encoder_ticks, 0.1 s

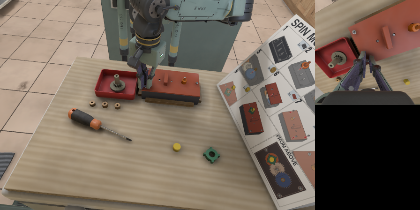R joints -75 106 67 120 64 101 -32, 591 68 79, 0 0 -100, 32 95 0, 8. Torso joints 562. Base. Camera 1032 135 516, -63 -3 -78, -14 99 7
1196,3249,2807,3418,2780,3197,1678,8,562,0,0,2048

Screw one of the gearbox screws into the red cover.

1198,3244,2806,3412,2783,3204,2023,0,562,0,0,2048
